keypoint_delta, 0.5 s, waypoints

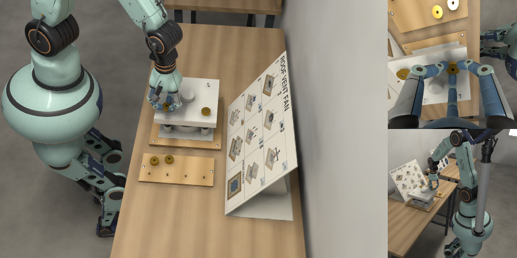R -69 929 872, -1 100 -1, -69 0 72, 21, tips 0 -17 146, 17 9 146, -17 10 146. Base. Camera 1071, 1 77 64, 100 -1 0

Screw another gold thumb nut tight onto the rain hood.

R500506500490501511511501489t500515493i482490490m516490492 B500500500
